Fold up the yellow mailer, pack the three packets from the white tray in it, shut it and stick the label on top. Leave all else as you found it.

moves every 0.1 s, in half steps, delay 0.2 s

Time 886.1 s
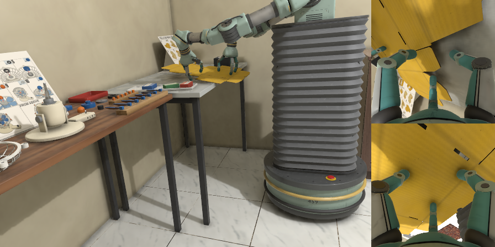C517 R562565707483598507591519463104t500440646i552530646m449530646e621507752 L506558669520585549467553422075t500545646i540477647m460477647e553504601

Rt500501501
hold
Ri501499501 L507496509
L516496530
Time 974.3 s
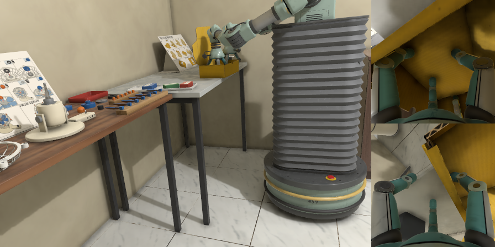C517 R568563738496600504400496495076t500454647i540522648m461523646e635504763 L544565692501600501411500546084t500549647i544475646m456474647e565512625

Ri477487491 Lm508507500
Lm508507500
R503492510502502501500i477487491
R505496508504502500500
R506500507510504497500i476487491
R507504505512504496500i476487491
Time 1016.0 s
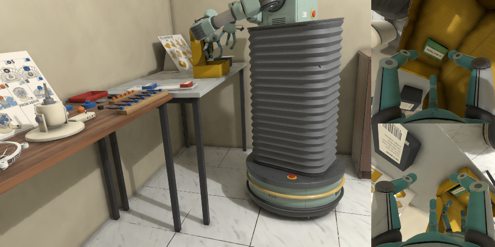C517 R566528751476594524473517405075t500454647i539523647m461523646e637492771 L541541717500600500423500436070t500543646i537478647m462478646e519498650

L509490336501434498500
L495492338499434497500
L478494340499434497500e465474345
L461494344498434499500e476476337
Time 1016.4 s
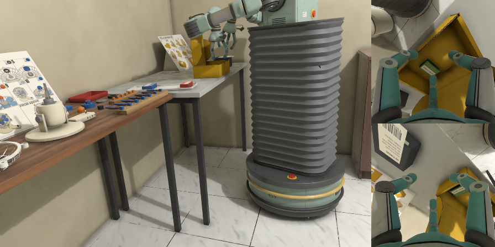C517 R566528751476594524473517405075t500454647i539523647m461523646e638492771 L545540692499600501451500413070t500543646i537478647m462478646e510493629

L444496348498434499500e490480325
L433498355498434499500e505480324
L416504365498434499500
L404508376498434499500
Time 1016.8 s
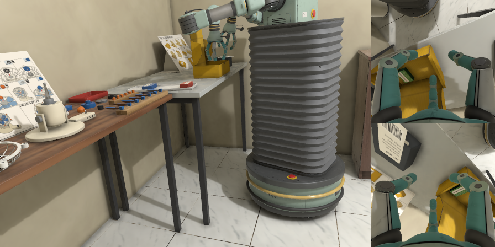C517 R566528751476594524473517405075t500454647i539523647m461523646e638492771 L538540667500600501486501401070t500543646i537478647m462478646e508490601

L393512382498434499500
L390512385500434500500
L388512384500434500500
L390512385499436502500
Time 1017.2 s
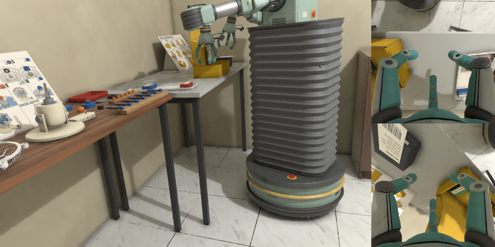C517 R566528751476594524473517405075t500454647i539523647m461523646e638492771 L523542646501600500523500403070t500543646i537478647m462478646e513486574

L390512385499436502500
L396510392499438502500
L425506422499456502500
L459502456499476502500
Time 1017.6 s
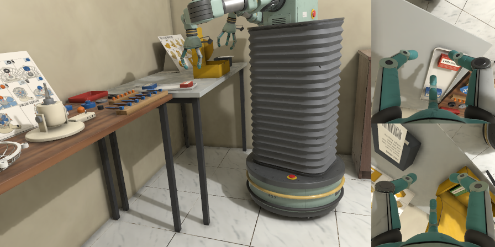C517 R566528750476594524473517405075t500454647i539523647m461523646e637492771 L504544628501600500557500417070t500543646i537478647m462478646e521480558

hold
hold
hold
hold
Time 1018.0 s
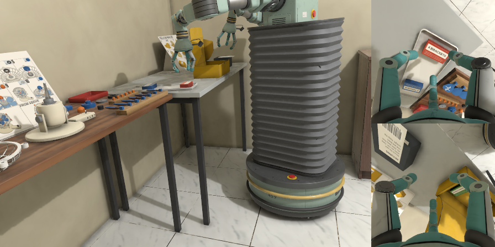C517 R566528751476594524473517405075t500454647i539523647m461523646e638492771 L496545620500600500568500427070t500543646i537478647m462478646e523479555

hold
hold
L506496502
hold
hold
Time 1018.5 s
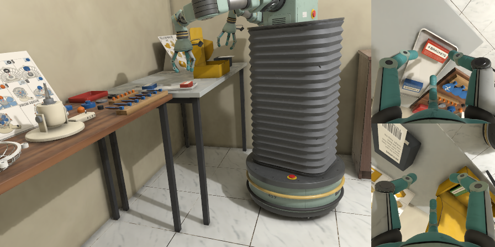C517 R566528751476594524473517405075t500454647i539523647m461523646e638492771 L496545620500600500568500427070t500543646i537478647m462478646e523479555

hold
hold
L504526501
L504554501
L504574501500498500500
